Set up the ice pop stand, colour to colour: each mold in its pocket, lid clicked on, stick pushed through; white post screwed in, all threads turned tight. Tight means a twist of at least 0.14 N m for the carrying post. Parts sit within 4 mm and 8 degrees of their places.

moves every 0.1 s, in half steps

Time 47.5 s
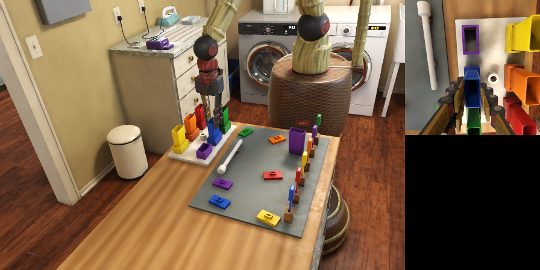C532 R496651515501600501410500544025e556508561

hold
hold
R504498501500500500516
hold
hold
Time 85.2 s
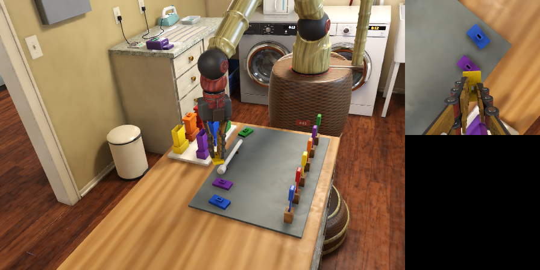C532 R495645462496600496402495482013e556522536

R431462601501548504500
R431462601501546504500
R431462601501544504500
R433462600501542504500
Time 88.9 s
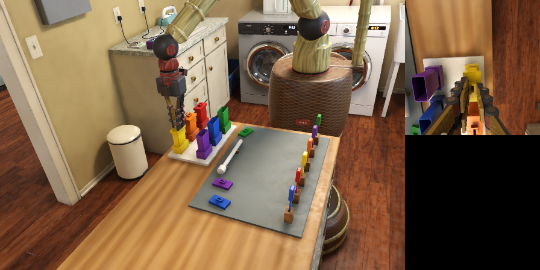C532 R463645506500600500411500545013e539521556

hold
R505512503
R502500501
R502496501
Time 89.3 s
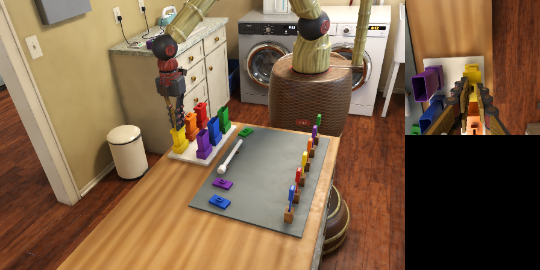C532 R463644506501600501411500545012e539521556

hold
hold
R505498503501500502513
hold
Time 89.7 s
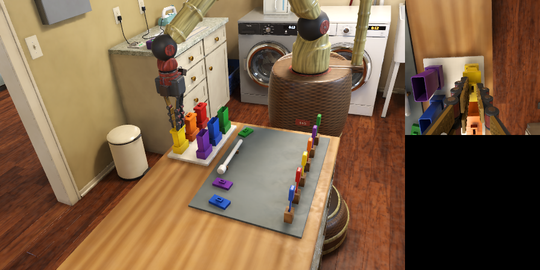C532 R463644506501600501411500545013e539521556

R504496501500500500500
hold
hold
hold
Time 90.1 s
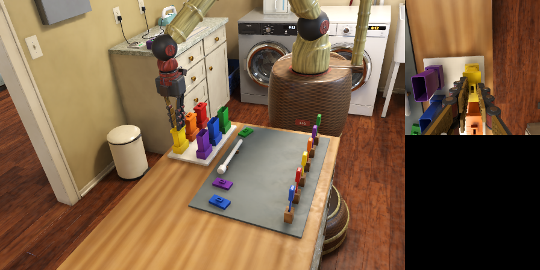C532 R463644506501600501411500545020e539521556

hold
hold
R505492503
R519470508500502500500
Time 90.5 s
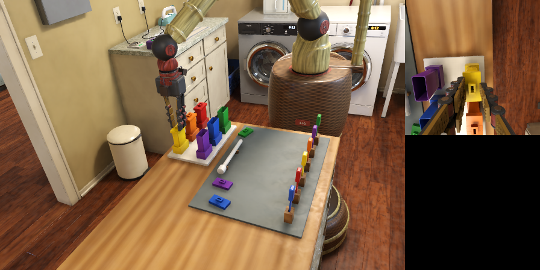C532 R464644506501600501411500545026e540521556

R539446515500504500500
R575452526500508500500
R607476536500512500500
R620496541500516500500
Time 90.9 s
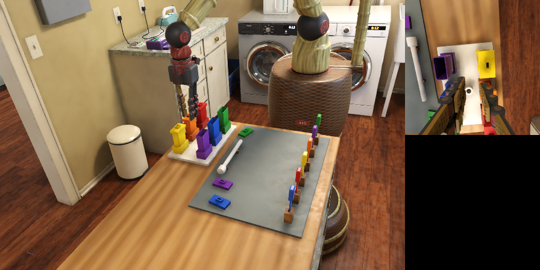C532 R475637510501600501413500549026e551509562

R620504541500518500500
R618510542499518498500
R616514542499516498500
R616524540501516498500
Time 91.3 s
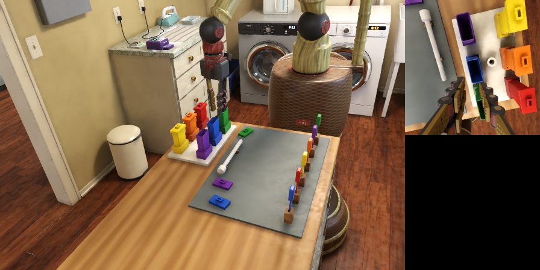C532 R504639520500600500421500561026e567500569

R611538539501516498500
R595562533499514498500
R575580526499510498500
R545580515501506498500
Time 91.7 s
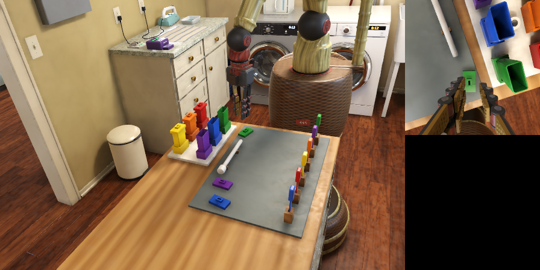C532 R525652528500600500427500569026e573500570

R519564508
R505534503
hold
R501496504498500501500
